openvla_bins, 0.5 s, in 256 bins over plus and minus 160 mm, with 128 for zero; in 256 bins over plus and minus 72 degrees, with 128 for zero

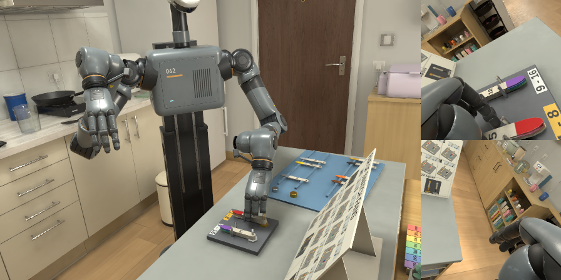R -262 -3 858, 8 93 35, 28 31 -91, 96, tips 17 -13 122, 29 106 123, 6 107 125, -18 107 121. L 126 224 976, 1 94 35, 25 -34 90, 9, tips 16 -27 124, 25 -62 126, 6 -44 69, -13 -41 61. Base. Camera 596, -7 -94 -34

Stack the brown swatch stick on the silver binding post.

128 128 128 128 128 128 255 128 128 128 128 128 128 128 128 128 128 128 128 128 128 128 128 128 128 37 128 128 128 128 126 127 128 128 132 128 128 132 128 128 128
